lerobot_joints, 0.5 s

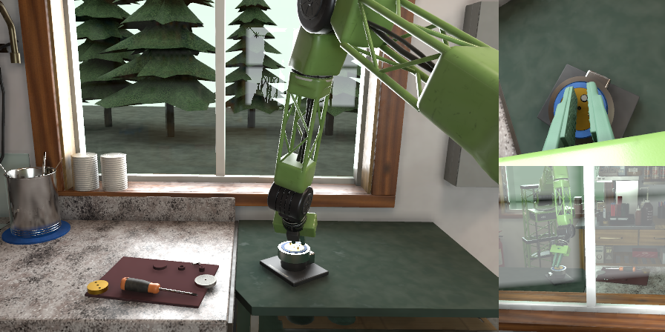R joints 12 59 108 -126 32 -17, 908 -280 83, 40 -51 -76, -79 -62 0, 16. Torso joints 884. Base. Camera 69 490 581, 79 -56 -24, -57 -82 1
{"j1.pos": 11.7, "j2.pos": 58.8, "j3.pos": 107.7, "j4.pos": -126.2, "j5.pos": 31.5, "j6.pos": -16.6, "grip.pos": 15, "t1.pos": 884.5, "forward.pos": 0.0, "left.pos": 0.0, "turn_left.pos": 0.0}

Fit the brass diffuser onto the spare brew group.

{"j1.pos": 9.3, "j2.pos": 57.2, "j3.pos": 106.6, "j4.pos": -115.3, "j5.pos": 31.9, "j6.pos": -15.5, "grip.pos": 22, "t1.pos": 884.3, "forward.pos": 0.1, "left.pos": 0.1, "turn_left.pos": 0.0}
